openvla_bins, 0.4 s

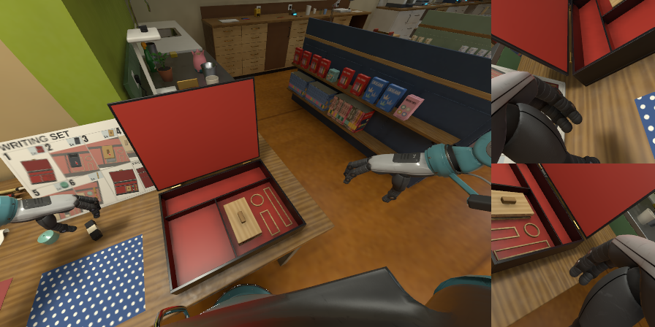R 322 65 435, 0 66 75, -78 -47 42, 80, tips 15 -1 125, 21 94 125, 4 94 126. L -470 165 475, 0 65 76, -68 56 -48, 42, tips 16 -18 125, 21 -75 125, 4 -76 126. Base. Head -12 49. Camera 1393, 0 -66 -75

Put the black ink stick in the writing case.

128 128 128 128 128 128 212 128 128 128 128 128 128 128 128 128 93 144 156 128 123 123 113 128 128 128 128 128 128 128 128 128 128 128 128 128 128
